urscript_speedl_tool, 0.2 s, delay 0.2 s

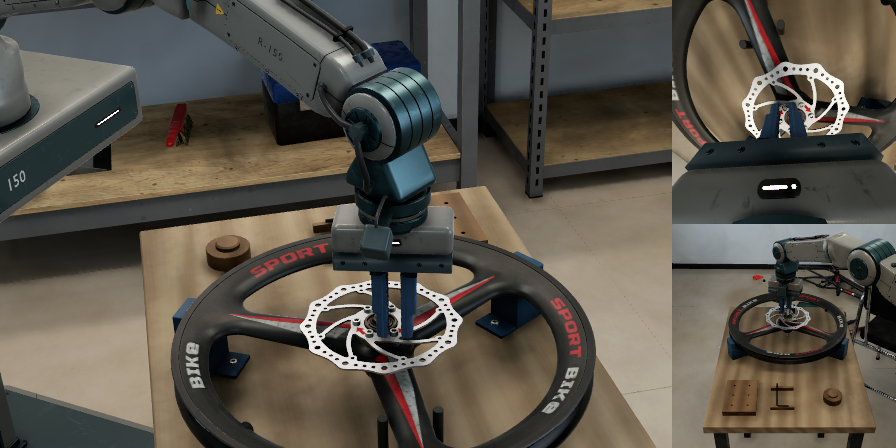R 29 637 901, 0 100 0, -99 0 12, 13. Camera 745, -2 50 86, 100 5 0

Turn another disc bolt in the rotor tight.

speedl(in_tool([0.008, 0.052, -0.012, 0.00, 0.00, -0.34]), a=5)
rq_move(226)
